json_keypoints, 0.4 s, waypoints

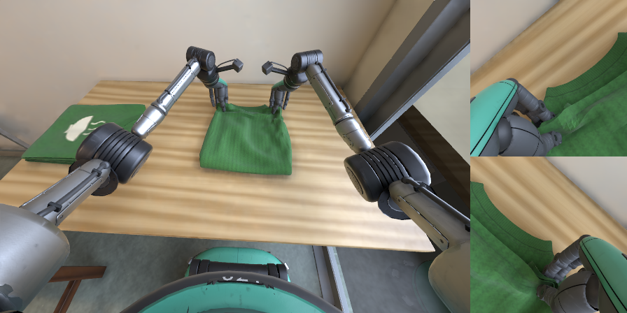R 673 -122 832, -23 8 -97, 97 14 -22, 0, tips 17 42 123, 21 57 126, 5 55 126, -13 48 122, -28 50 109. L 679 80 834, -22 -9 -97, -97 13 21, 0, tips 16 -37 124, 22 -52 126, 5 -53 127, -13 -47 122, -28 -49 109. Base. Head 3 46. Camera 149 4 1248, 57 4 -82, 5 -100 -1
{"right": {"points": [700.4, -131.6, 948.4, 663.2, -123.6, 834.2, 682.5, -120.9, 829.8], "thumb": [17.2, 41.7, 122.9], "index": [20.8, 56.8, 126.5], "middle": [5.3, 55.5, 125.8], "ring": [-13.0, 48.0, 122.0], "little": [-27.6, 49.5, 109.4]}, "left": {"points": [706.2, 91.1, 950.8, 669.6, 81.5, 836.5, 689.3, 78.9, 832.2], "thumb": [16.4, -37.2, 124.0], "index": [21.8, -52.5, 126.3], "middle": [5.4, -52.6, 126.7], "ring": [-12.8, -47.1, 122.1], "little": [-28.0, -48.8, 109.4]}, "base": [0.0, 0.0, 0.000], "head": [0.051, 0.798]}

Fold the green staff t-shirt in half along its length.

{"right": {"points": [701.1, -131.4, 949.4, 666.0, -122.9, 834.6, 685.4, -120.4, 830.5], "thumb": [20.2, 72.2, 105.9], "index": [19.5, 34.8, 115.9], "middle": [4.7, 45.7, 120.4], "ring": [-13.0, 51.4, 122.5], "little": [-28.6, 53.0, 109.9]}, "left": {"points": [708.9, 90.9, 951.3, 672.4, 81.4, 836.9, 691.8, 78.8, 832.7], "thumb": [20.4, -72.7, 105.0], "index": [18.9, -30.9, 115.2], "middle": [4.7, -41.9, 119.8], "ring": [-13.3, -50.4, 122.5], "little": [-28.9, -52.2, 109.9]}, "base": [0.1, 0.0, 0.000]}
